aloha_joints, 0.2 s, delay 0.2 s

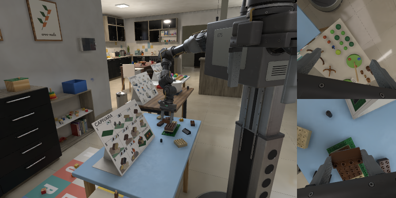R joints 56 71 -118 122 -23 -36 -102, 274 -382 105, 16 12 -98, 61 -79 0, 62. L joints -19 136 21 121 -60 33 146, 411 418 536, 0 0 -100, 0 100 0, 110. Torso joints 887. Base. Camera 690 667 619, -25 -92 -30, -96 27 -3
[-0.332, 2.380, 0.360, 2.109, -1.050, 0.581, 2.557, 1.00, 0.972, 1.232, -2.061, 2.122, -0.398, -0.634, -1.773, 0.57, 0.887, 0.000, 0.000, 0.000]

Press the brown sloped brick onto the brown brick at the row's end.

[-0.335, 2.382, 0.360, 2.107, -1.049, 0.581, 2.556, 1.00, 0.936, 1.204, -2.070, 2.108, -0.367, -0.614, -1.998, 0.48, 0.887, 0.000, 0.000, 0.000]
